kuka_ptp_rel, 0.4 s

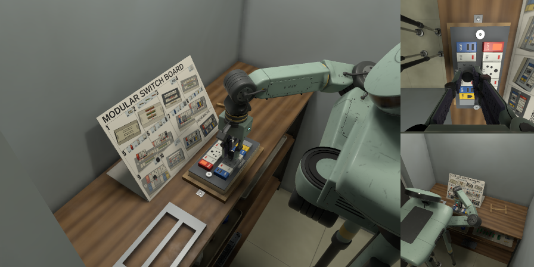R joints 90 110 -64 137 -58 92 -38, 502 -73 900, 0 -1 -100, 100 0 0, 22. Torso joints 561. Base. Camera 235 497 1566, 41 -60 -69, -82 -57 1

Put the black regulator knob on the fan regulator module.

PTP_REL {A1 -0.02, A2 -0.08, A3 -0.37, A4 0.31, A5 -0.30, A6 -0.30, A7 0.15}
GRIP(12.0)
